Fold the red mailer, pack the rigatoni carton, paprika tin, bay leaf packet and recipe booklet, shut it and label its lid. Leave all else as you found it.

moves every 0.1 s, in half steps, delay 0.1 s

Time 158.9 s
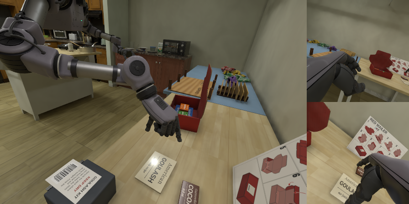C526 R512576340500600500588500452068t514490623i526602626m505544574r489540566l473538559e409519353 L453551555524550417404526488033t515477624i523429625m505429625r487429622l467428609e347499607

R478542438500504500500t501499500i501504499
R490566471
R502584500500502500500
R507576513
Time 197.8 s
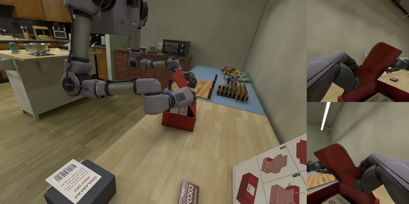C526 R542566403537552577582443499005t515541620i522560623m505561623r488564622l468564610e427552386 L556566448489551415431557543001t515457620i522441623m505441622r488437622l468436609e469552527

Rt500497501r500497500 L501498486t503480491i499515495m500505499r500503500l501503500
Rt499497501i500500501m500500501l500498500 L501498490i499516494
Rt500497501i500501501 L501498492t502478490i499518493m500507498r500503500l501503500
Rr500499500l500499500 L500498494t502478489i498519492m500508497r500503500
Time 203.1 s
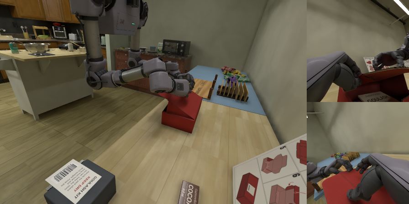C526 R537562423505552586599487502059t518508625i524582626m505582625r486583622l464583609e438554414 L554568446496549413440568541000t510463624i521451622m505446622r488442623l470446609e467552526

R506514496495500492500t491495499i500502500m500502500r500502500l500502500 Lt510466483
R502514496495500486500 Lt511466483i500502499
R502514496495500484500t494499500m500499500r500498500
R504512496493500483500t497505500i500497500m500497500r500497500l501498500 Lt512465483i500501500r501511495
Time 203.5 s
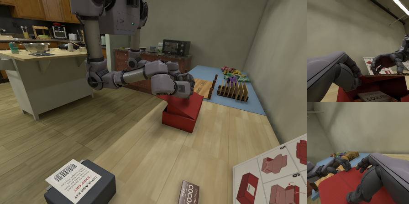C526 R539564423506552585599485502068t517503624i524586626m505586625r486586622l464586610e438554413 L554568446496548413440569541001t510464624i521452622m505445622r488441623l470446609e467552526

R504512496493500483500t497506500i500496500m500496500r500496500l501496500
R504512498495500486500t496506500i500495500m500496500r500496500l501496500 Lt513465483i501500500
R504512498495500486500i500499500m500499500r500500501l500501500 Lt514465483r500511495
R504508500497502492500t494509500i500497500m500499500r500501500l500502500 Li500499500
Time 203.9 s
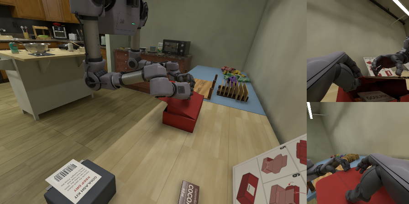C526 R539566422511555583597476503061t522506624i524581626m505582625r486582622l465582610e436554411 L554568446496548413440569541001t509465624i521452622m505445622r488440622l470446609e468552526

R502502502500502500500t493502500i500504500m500504500r500504500l499503500 Lt516465483i499509495m500509495r500510495
R502500506504500506500t492500500l500502500
R502500506504500506500t491499500i500502500m500501500r500500499l500499500 Li499507497r500509496
R500500506501500508500t490495500i500503500m500502500r500502500l500502500 Lr500508496
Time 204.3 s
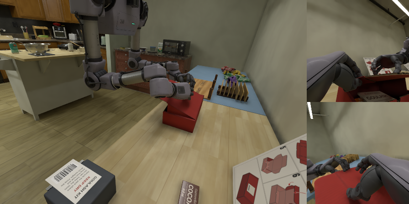C526 R540566422510554584598478503059t520511624i524584626m505585625r486585622l464585610e437554412 L554568446496548413440569541000t510465624i520454621m505446622r488440622l470446609e468552526

R498500506502500506500t490492500i500504500m500504500r500504500l499504500
R500500504502500504500t491490500 Lt516464482
Rt493490500
R498504502t494489499 Lr500507497
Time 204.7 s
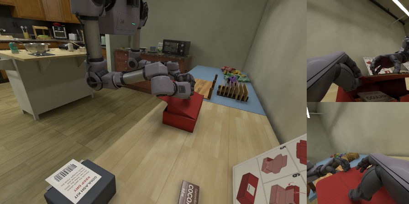C526 R539565423507553584598482503062t515511625i524588626m505588625r486588622l463588609e438554413 L554568446496548413440569541000t510465624i520454621m505445622r488440621l470446609e468552526

Rt494488499
Rt495487498
Rt495486498
Rt496486498 Lt517464481r500507497
R496496502t496486498
R496486502t496486498
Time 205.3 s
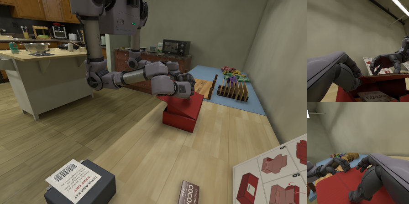C526 R540565423507553584598482502066t513508625i524588626m505589625r485589622l464587610e438554413 L554568446496548413440569541000t511465624i520454621m505445622r488440621l470446609e467552526

R496480502t497488498
R498476502
R500474502498502496500t499493499
R500470502497502490500 Li499508495r500504498
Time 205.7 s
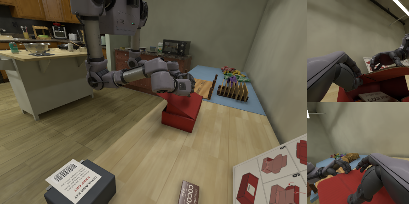C526 R539561423507553584598483503073t512500624i524588626m505589625r485589622l464587610e439554414 L554568446496548413440569541001t513464624i521452622m505445622r488441620l470446609e468552526

R498468500495502486500t500497500
R498466500495502484500t500498500 Lt513465482i499511494
R498464500495502484500t501499499 Lt512466482r499501500
R500462502495502482500t502499500m500499500r500499500l500500499
